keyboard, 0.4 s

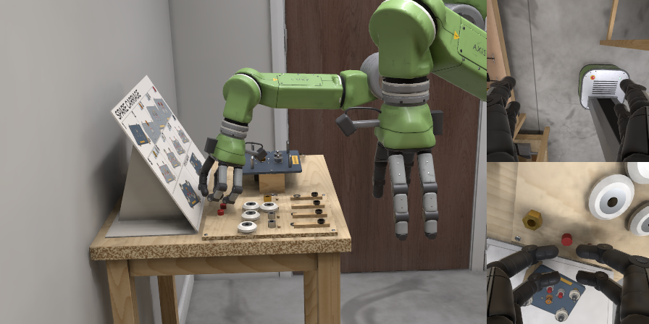R -88 485 1276, -31 94 -13, 40 0 -92, 18, tips 19 -17 131, 18 17 131, -18 17 131, -18 -17 131. L 203 327 799, 0 100 0, 1 0 100, 126, tips 18 74 147, 18 -74 147, -18 -74 147, -18 74 147. Base. Camera 1336, -1 30 95, 100 5 0

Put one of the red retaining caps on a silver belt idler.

R> f10 x1
